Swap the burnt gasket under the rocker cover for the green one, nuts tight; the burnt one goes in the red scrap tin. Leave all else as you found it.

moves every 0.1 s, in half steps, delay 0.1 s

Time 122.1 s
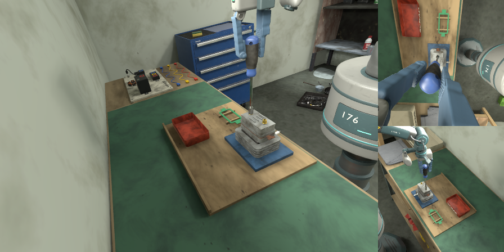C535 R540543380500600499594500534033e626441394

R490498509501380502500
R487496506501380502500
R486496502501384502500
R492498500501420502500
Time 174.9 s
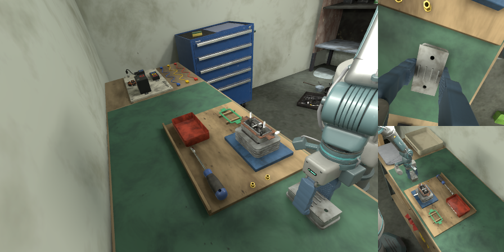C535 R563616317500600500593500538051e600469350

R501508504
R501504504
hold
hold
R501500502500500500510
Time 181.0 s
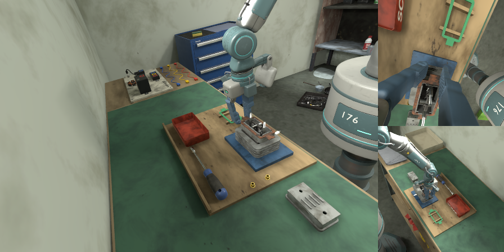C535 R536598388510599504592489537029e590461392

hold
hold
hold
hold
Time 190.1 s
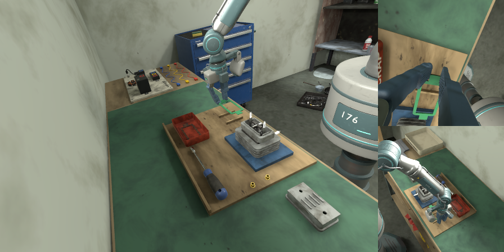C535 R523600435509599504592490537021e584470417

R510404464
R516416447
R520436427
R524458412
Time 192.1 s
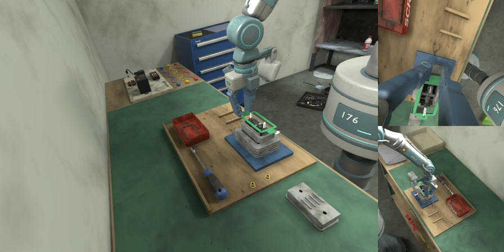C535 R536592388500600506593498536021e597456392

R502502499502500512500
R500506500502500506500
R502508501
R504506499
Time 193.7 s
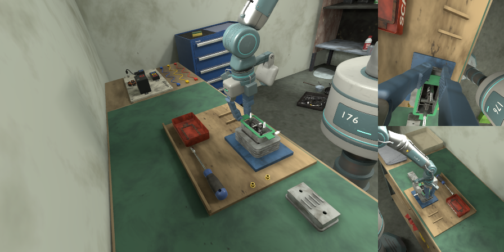C535 R535597388509599509593489536021e591461391

R504502501498500499500
R502502499496498499500
R504504499496500499500
R504504499498502499500
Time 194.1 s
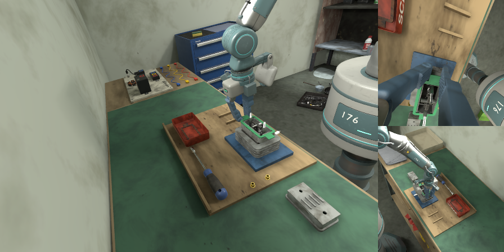C535 R536597388510599506593489536021e591461392

R504504499498502499500
R504504499498500499500
hold
R504502499502500499510
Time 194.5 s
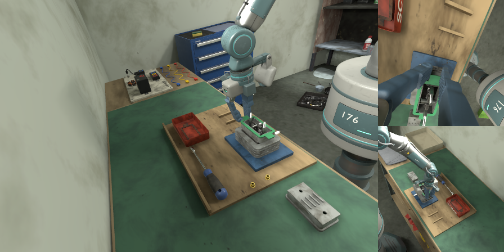C535 R536598388511599503593489536021e590461393

R504502499502500499508
hold
hold
hold
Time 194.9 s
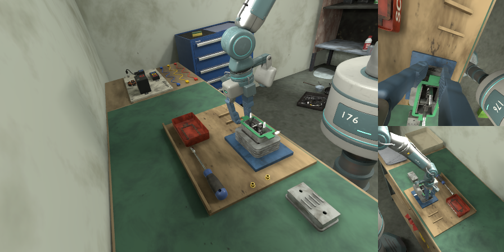C535 R536598388511599504593488536029e590462392

hold
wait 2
R504484501
R506470500
R509448495
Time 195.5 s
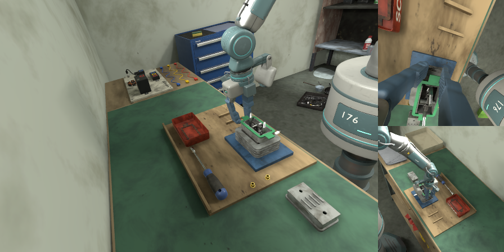C535 R536596388511599504593488536029e592460392

R512434484
R518426461499500502500
R523432439499500502533
R530450420499500502500
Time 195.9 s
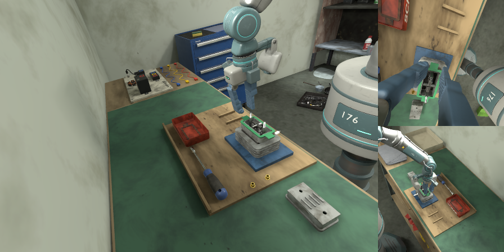C535 R539583383510599504593490536029e602453390

R533472409499500504500
R536488404
R538496403497498503500
R537498401497498503500
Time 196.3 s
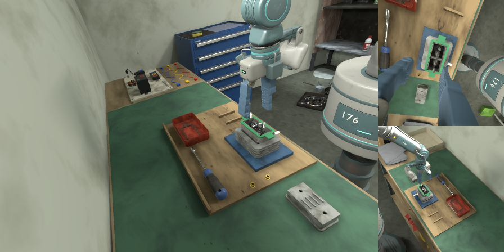C535 R546578363507600504593492536062e609450382

R538498403497500505500
R538500403497500505500
R538502403497500503500
R536512404497500503500
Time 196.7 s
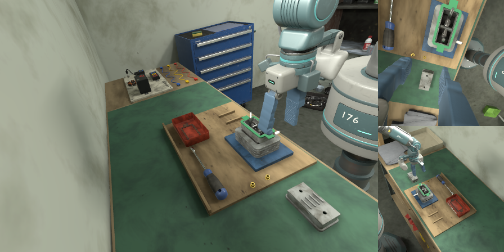C535 R554578342504600503593496537062e613449374

R533526409497500503500
R529550422497500503500
R523572439497500503500
R517588459
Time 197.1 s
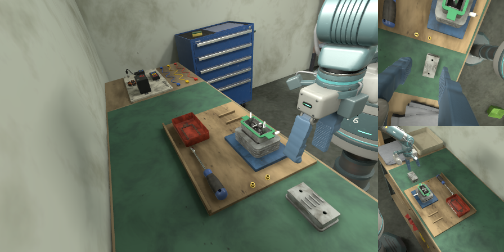C535 R561586324501600502593498537062e612455363

R512594476496498501500
R508584485
R507566489498500501500
R505534494
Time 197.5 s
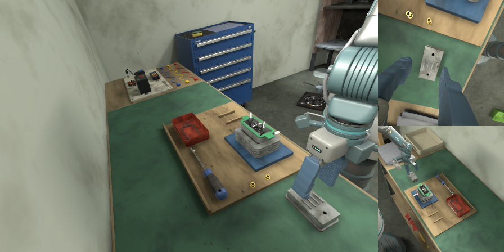C535 R563605318501600501593499538062e604464353

hold
R501498504
hold
hold
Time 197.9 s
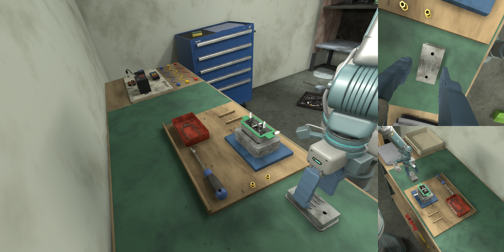C535 R564608318500600500593500537062e604465353

hold
R499496504
hold
hold
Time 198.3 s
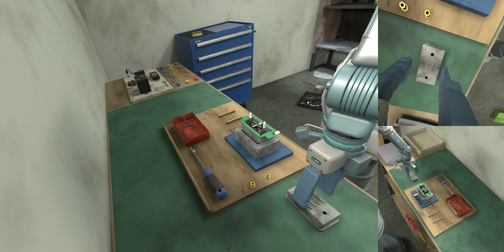C535 R563608318500600500593500537062e604465353

hold
R502512499
R501524498
R501532498
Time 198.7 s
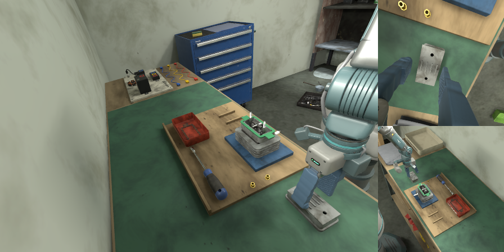C535 R564610318501600500593499537062e603465352

R499530498
R498526501
R498518501
R499508502
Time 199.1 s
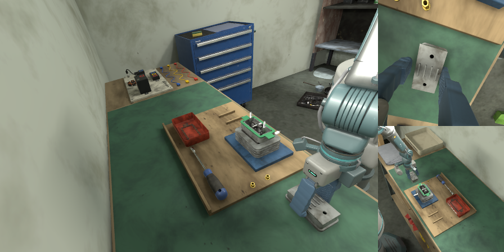C535 R563616317500600500593499537062e600470349

R499500502
hold
R501498502500498500478
hold
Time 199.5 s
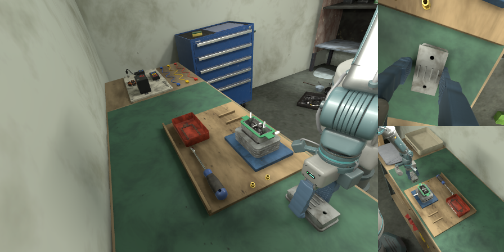C535 R563617317500600500593500538062e599471349

hold
hold
hold
hold
R501476502
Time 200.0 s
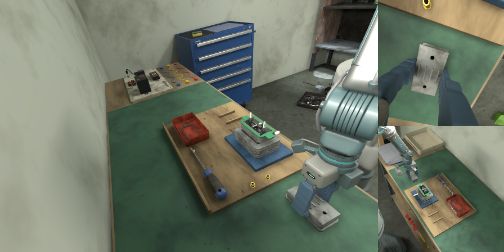C535 R563617317500600500592499538051e599471349

R501452502
R500430506
R500420513
R496408516
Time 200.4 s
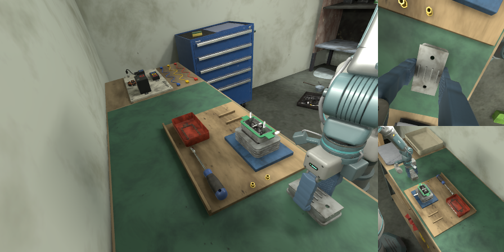C535 R562607318500600500592500538051e605463355

R495400518
R492398528
R489404539
R484420559
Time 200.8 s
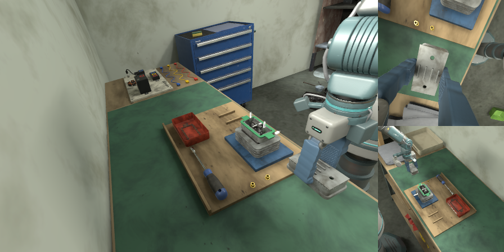C535 R561586322500600500592500538051e614452365

R481438577501502502500
R477462590
R473482598500500500500
R472494600
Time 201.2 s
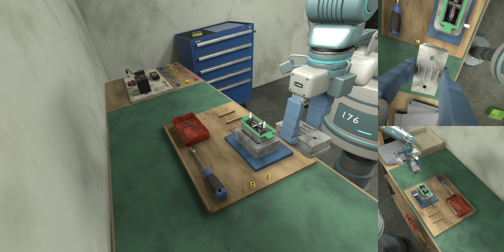C535 R556575339500600499593500537051e617447377

R472498600
R474500602
R475506599
R476522588
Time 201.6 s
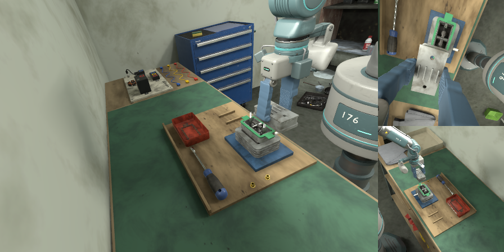C535 R549575361500600499593500538051e615446386

R481538570
R489548541
R498548515
R502530499
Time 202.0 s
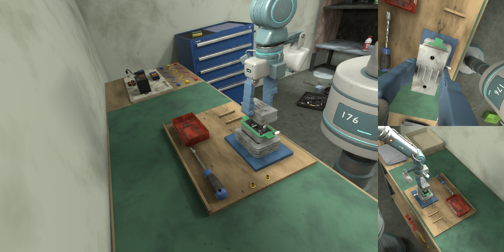C535 R545584373501600499593500538051e607450388

hold
hold
hold
hold
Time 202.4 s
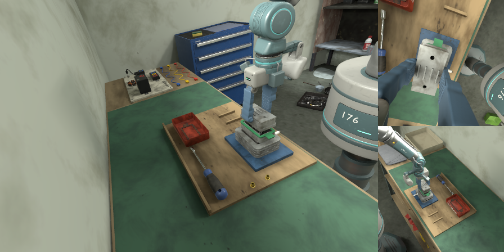C535 R546586373500600500593500538051e606450387

hold
hold
R503498497
hold
hold
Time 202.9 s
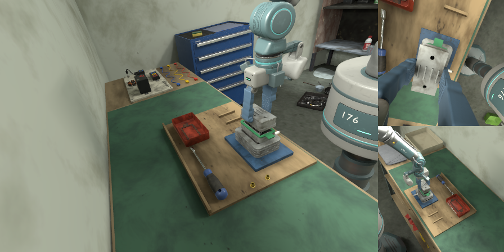C535 R546587373500600500593500538051e606450387

hold
R502504501
R502512501502500499500
R502514501
R502510499
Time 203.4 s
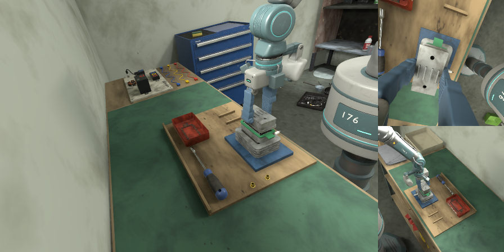C535 R546589373501600501593499538051e604452387

R504508501
R504506501
R502504499
R500504500
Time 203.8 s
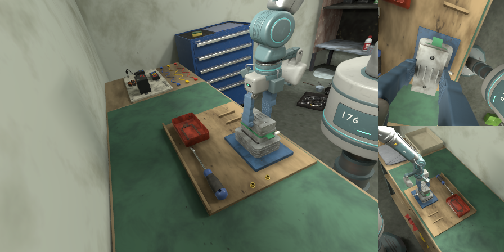C535 R546591373501600501593499538051e603453386

R502504499
R502504499
R502506501
R502508501
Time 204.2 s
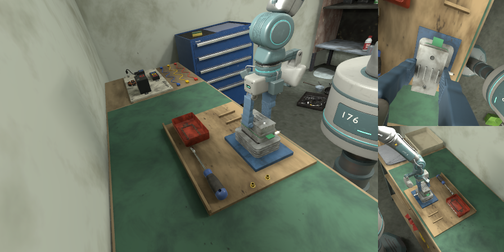C535 R546592373500600500593500537051e603453386

R502512501
hold
R502512499
hold
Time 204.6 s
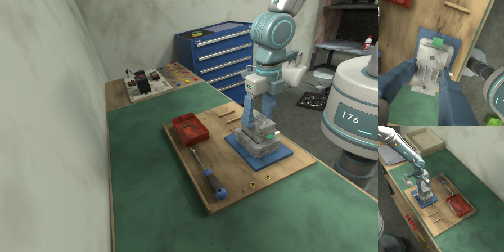C535 R546592373499600501593500538051e603453386

hold
R504514501
R504516501
R502518501
R504520501
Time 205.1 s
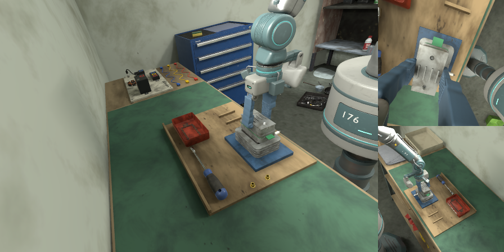C535 R545593373499600500593501538051e602453386

hold
hold
R504508501
R504500501501500496511
R504498501
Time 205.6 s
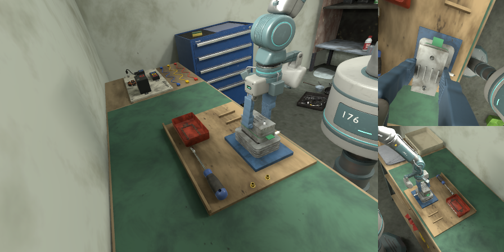C535 R545593373499600500593501538051e602453386

hold
hold
hold
hold
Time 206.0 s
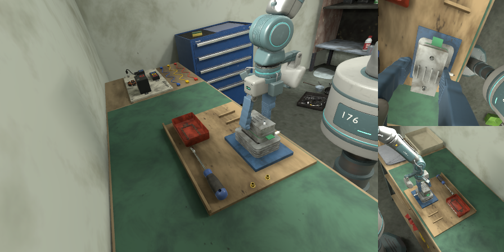C535 R546593373501600500593499538062e602453386

hold
R504486501
R506472500
R505450496505500503500
R500436487512496507500
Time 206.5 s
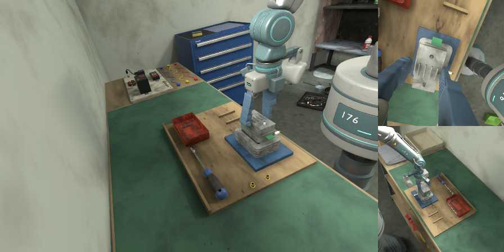C535 R546587373500600502593499538062e606451387

R493444471529490512500
R489464455544486516464
R484480446551486518500
R484486446554486519500
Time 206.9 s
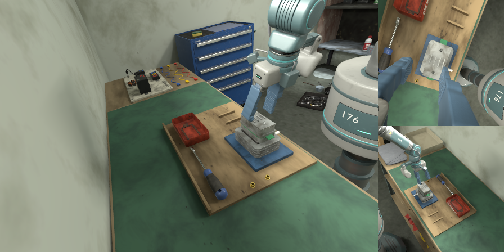C535 R544579366490597524590498544053e611449380

R485490448554486519500
R485494448554484519500
R485506448553486517500
R487520450555488515500
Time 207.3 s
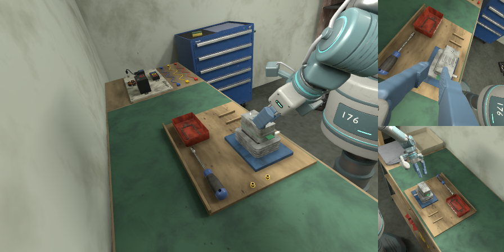C535 R540578353471574561585491552026e608460356

R488548453552490512500
R490574459545492510500
R494594473531494507500
R498600486518496505500
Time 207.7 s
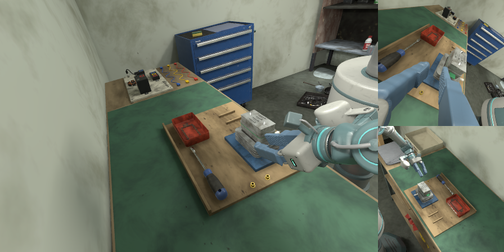C535 R538593343462548579583480552026e600485334

R499590496511498503500
R499572496509498502500
R501542498
hold
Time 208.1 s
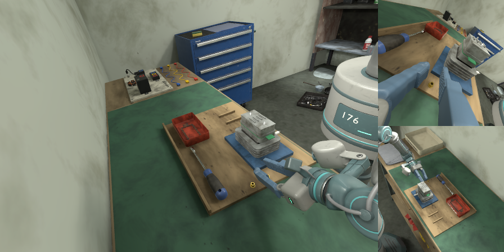C535 R538608341461542582583477551026e596501327

hold
hold
hold
hold
R499496504
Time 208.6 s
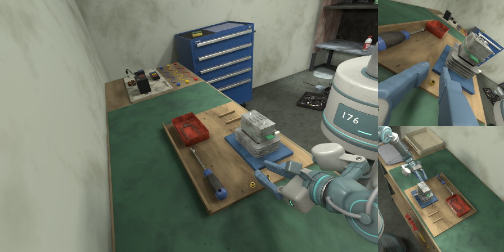C535 R538608341460542581583478552026e596501327

hold
hold
R501498504
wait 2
R499506504500500500486
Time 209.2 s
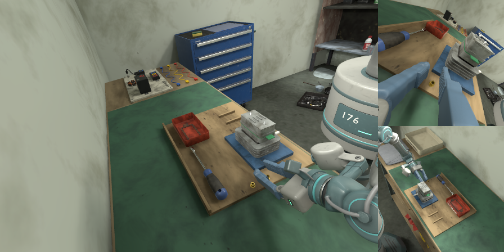C535 R538608342460542581583478552026e596500327

R497516505
R497518505
R499516504
R501510504
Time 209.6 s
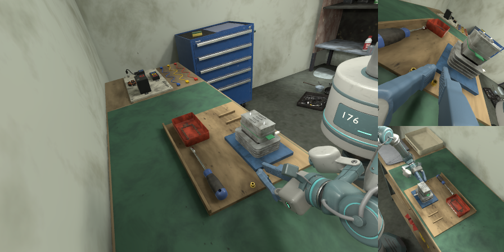C535 R537612342461542582583478552012e595504327

R501506502
R501502502
R501502502
R502502501499500498495
hold
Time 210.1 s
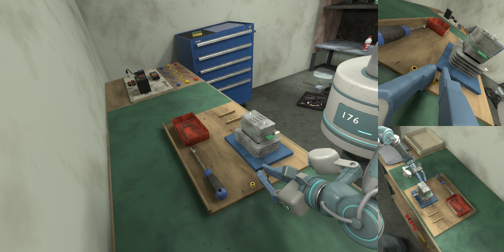C535 R537613342460542582583478552012e595504326

hold
hold
hold
R501500504498500501497
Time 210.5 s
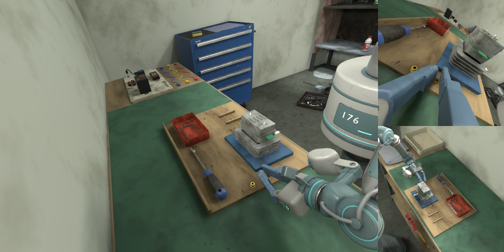C535 R537613342461542582583477552009e595505326

R501500504498500501497
hold
hold
R501490504
R501478504
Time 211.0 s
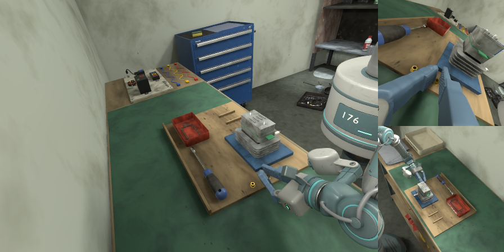C535 R537613342461543581583478552009e595504327

R501456504
R502436508500498500500
R502418512
R499406517
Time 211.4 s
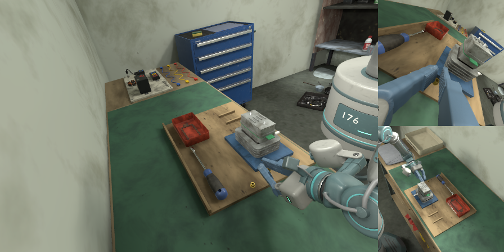C535 R537605343460543581582478552009e596497329

R498400521500498500500
R497402532500496500500
R497416551500494500500
R494434571500492500500
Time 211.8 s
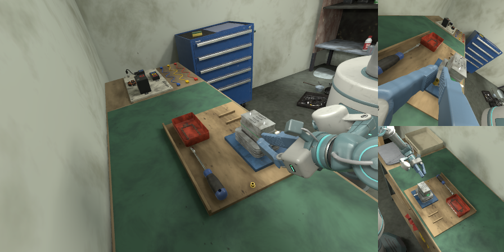C535 R536585347458543580581478554009e601480337

R492458586502488499500
R491480597502486499500
R492494598500486500500
R491502597500488500500
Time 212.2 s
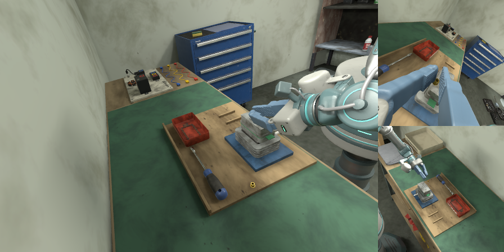C535 R534575367451543575575478562009e603466353

R495510581501490502500
R497518561501492502500
R500512534
R502504512502498499500
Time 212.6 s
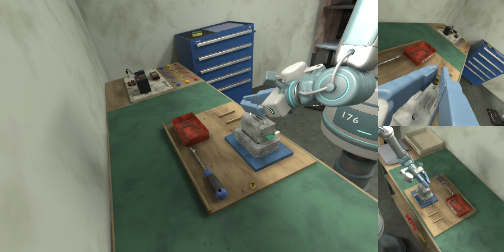C535 R532578383445543572570478567009e600464359

R502498499
R502498499500500500500
R502498499
R508504498
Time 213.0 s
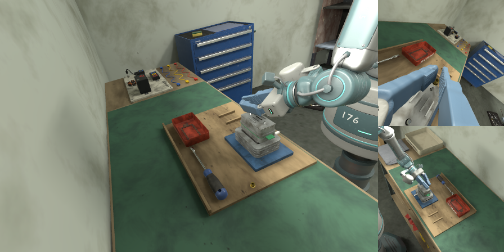C535 R532578383445543571570477568009e600464359

R513510494
R511512497
R506510500
R502508501
